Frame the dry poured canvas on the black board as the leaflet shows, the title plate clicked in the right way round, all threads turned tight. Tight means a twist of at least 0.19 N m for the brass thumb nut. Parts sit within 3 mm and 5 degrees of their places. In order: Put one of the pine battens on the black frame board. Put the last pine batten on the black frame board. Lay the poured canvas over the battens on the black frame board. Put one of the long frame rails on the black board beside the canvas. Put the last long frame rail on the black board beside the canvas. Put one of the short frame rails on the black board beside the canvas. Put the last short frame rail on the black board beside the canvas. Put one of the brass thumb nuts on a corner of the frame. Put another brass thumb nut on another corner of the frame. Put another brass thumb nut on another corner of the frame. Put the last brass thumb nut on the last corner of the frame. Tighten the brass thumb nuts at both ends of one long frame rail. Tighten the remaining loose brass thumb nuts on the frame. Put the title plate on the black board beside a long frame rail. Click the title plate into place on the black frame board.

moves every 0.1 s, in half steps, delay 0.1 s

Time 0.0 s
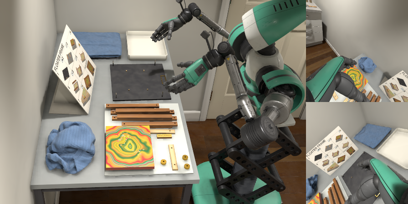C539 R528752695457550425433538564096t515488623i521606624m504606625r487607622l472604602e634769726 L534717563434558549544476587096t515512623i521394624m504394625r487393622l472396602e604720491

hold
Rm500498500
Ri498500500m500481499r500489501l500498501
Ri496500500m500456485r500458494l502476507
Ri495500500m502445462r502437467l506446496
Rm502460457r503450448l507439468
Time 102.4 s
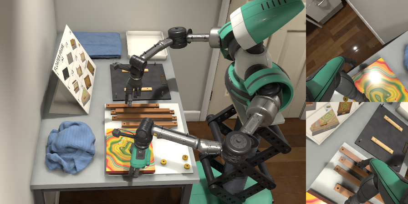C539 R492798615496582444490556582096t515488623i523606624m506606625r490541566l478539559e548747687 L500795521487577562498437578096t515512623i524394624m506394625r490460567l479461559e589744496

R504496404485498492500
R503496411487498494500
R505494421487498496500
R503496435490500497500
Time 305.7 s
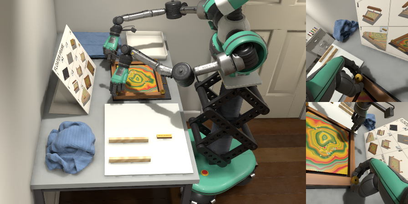C539 R465809725500600499470500405022t515528625i524564626m506565625r490540566l478539560e547751775 L474810651500600499537501593024t515474624i524435626m506435625r490460566l479461560e553760626

R500500502502572500500t500502499i500498499m500500499 L500498502500574502500t500496500i500506499m500499499
R504498499500582500500t501509499i499496499m500499499r500500499l500500499 L504498501500584500500t500497499i500502499m500503499
R504498499500582500500t502514498i499492498m499495498r500500497l501500497 L504500499500582500500t500492497i499503498m500506499r500499498l500500498
R502498500500582500500t502515496i498491497m499491496 L502500500502582500500t500487496i498507497m500508498r500500497l501500497
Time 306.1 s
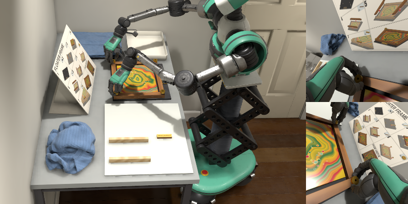C539 R465810724501600500431501427020t515528624i524562626m507564625r490540566l478539559e553749783 L474810652500600499574501567019t516472625i524439626m506436625r490460566l479461560e556763612

R500498498500582500500r500500497l501501497 L502500500502582500500r500500497e524492426
R500498500500586500500t502513496r500500497l501500498 L502498498502584500500i499508498m500507498r500500497l501499497
R500498500500590500500r500500497l500500498 L502498498500588500500t499487497r500500497
R500498500500592502500m500491497r500500497l500500498 L502498498500592502500r500500497l500500498
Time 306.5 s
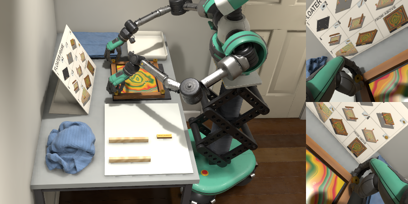C539 R465810724501600500404501473017t515530624i524561625m506564625r490540562l479540556e553749784 L474811652500600499598500519017t517471624i524439625m506438625r490460563l479461557e561762597

R500498500500592500500 L502498498502592500500m499507497r500500497l500500498
R500498500502592500500r500501497l500501498e463512439 L501498496502590500500
R502498500502590498500 L499500496502590500500t499488496r500499497l500499498
R502498500502590498500 L499498496502588500500
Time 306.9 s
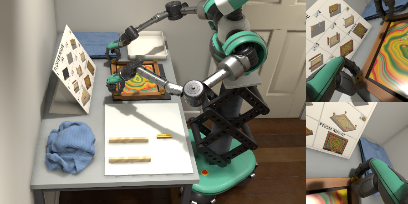C539 R465810724500600498408501539017t515530624i524561625m506563625r490540559l479540554e547753774 L474811652501600498588499453017t516470624i524439626m506438625r490460559l479460554e563759591

R502498498502590498500r499501499l500501498 L499498496502590500500
R502498498502576500500t500507498i499496499m500495498r500501499l500500499 L499498496502576500500t499493499i499504499m500504499
R504498497502542500500t500501500i500499500m500499500r500500501l500500501 L500498498502542502500t500499500i500501500m500501500r500500501l500500501
R504498497500514498500t500499500i500501500m500501500r500499501 Lt500501500i500499500m500499500
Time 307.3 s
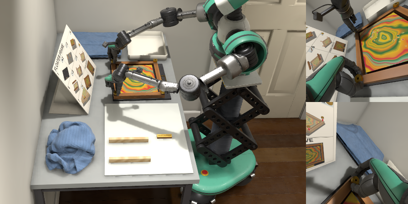C539 R464810724499600499457500590018t515530624i524561625m506563626r490541557l478541551e541755758 L474811651500600499536499407017t517471624i524439626m506438625r491459557l479459552e558757600

Rt500498500i500501500m500501500 L500498498500502500500t499501500i500499500m500498500
Rt500498500i500502500m500502500 Lt499502500i500498500m500498500
Rt500497500i500502500 Lt499503500i500498500m500498500
Rt500496500i499507499m500504499r500500502l500500502 Lt499505500i499492499m500495500r500500502l500501502
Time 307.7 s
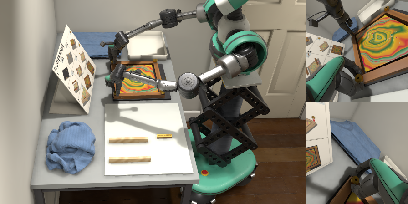C539 R465810724500600499462501593022t515528624i524564626m507566626r490541558l478541553e540755756 L474811651500600499531499405022t517473624i525437626m506436626r491459558l478459553e557757601

Ri499507499r500500504l500500503 Lt499503500i499493499l501502503
Ri500505499l501498505 Lt499501500i500496500
R500500500500496500500i500501500l501498503 L500500500500496500500i500499500r500500502l501501503
R500500502500466500500r500500502l501499503e509492537 L500500500500466498500l500500502
